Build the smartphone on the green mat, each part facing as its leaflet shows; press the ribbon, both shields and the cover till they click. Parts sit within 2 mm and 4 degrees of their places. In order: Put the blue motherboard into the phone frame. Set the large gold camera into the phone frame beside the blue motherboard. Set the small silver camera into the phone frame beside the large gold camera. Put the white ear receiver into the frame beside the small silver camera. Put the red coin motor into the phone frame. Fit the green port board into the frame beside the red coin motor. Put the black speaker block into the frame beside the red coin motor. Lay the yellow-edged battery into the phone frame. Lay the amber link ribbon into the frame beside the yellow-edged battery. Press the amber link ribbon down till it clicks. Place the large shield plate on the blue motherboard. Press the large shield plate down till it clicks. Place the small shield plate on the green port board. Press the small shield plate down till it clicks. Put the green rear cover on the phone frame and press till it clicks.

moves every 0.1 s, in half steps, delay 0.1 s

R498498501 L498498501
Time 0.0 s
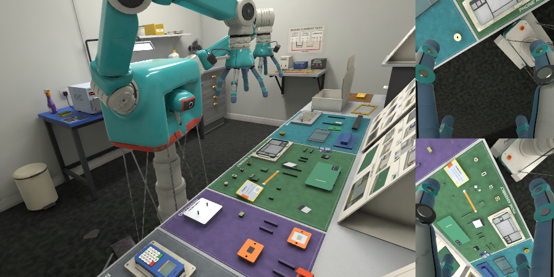C523 R520541428499600500538501593126t500427623i572500623m500572623r428500623e459471393 L553542507499600500462500407126t500573623i573500623m500427623r427500623e545499578

B500500497
B500500489
B499500477
R496496500 L497496499 B498499465
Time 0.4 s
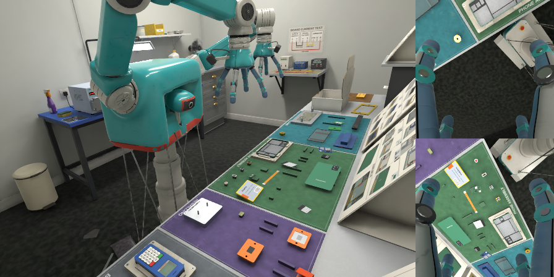C523 R519541427499600500540501592126t500427623i572500623m500572623r428500623e458471393 L554542506499600501460500408126t500573623i573500623m500427623r427500623e546499577

B498498456
B498497448
R501500497 L501500497 B497496440
B497494432
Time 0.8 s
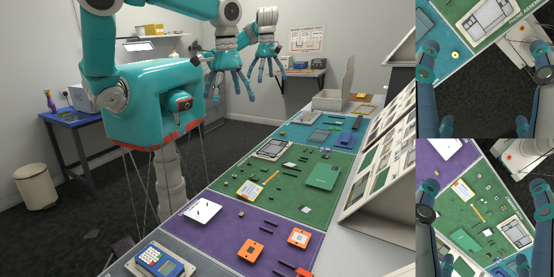C523 R508541419499600500552501586126t500427623i572500623m500572623r428500623e445471393 L554542492499600501448500415126t500573623i573500623m500427623r427500623e555499565

B497492427
B497490424
R499498498 L499498498 B497487421
B496485420
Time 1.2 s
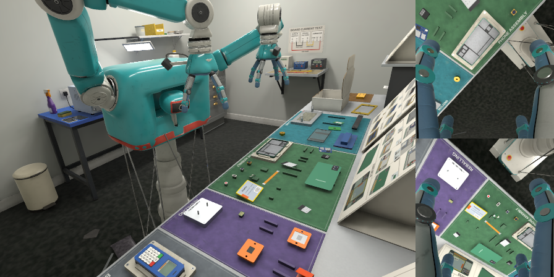C523 R490541408499600500569501573126t500427623i572500623m500572623r428500623e424471397 L550542470499600501431500428126t500573623i573500623m500427623r427500623e567499543

B497482423
B497480425
B498477430
B499475433
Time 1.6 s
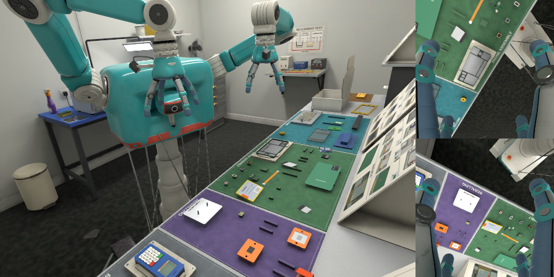C523 R470541402499600501583500556126t500427623i572500623m500572623r428500623e402471406 L542542450500600501417500444126t500573623i573500623m500427623r427500623e574499516

B501473439
B502471449
B503470463
B503468477
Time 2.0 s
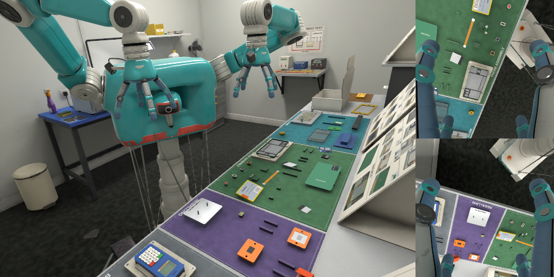C523 R454541400499600501591500541126t500427623i572500623m500572623r428500623e387471416 L532542435500600501409500459126t500573623i573500623m500427623r427500623e576499494

L502498504 B503467491
R502496504
R500496504
L499496503
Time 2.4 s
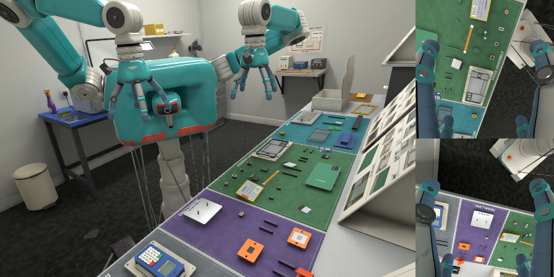C523 R452541400499600501592501539126t500427623i572500623m500572623r428500623e384471418 L531542432500600501408500462126t500573623i573500623m500427623r427500623e576499488

hold
hold
hold
hold
